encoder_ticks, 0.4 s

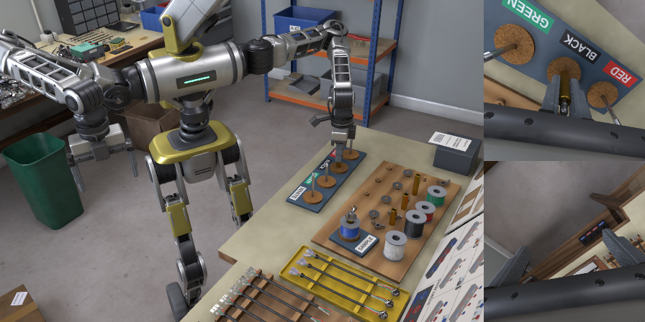R joints -13 127 21 118 -56 78 -145, 352 -305 291, 0 0 -100, 0 100 0, 110. L joints 86 102 -110 129 -105 71 -100, 252 400 62, 0 0 -100, -77 64 0, 14. Torso joints 420. Base. Camera 1229 -304 868, -77 29 -56, 39 92 -7
1897,3495,2290,3386,1416,2932,400,110,3026,3206,795,3517,850,2856,907,14,420,0,0,2048

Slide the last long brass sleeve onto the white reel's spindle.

1897,3495,2290,3386,1416,2932,400,110,3029,3206,800,3516,855,2861,904,30,420,0,0,2048
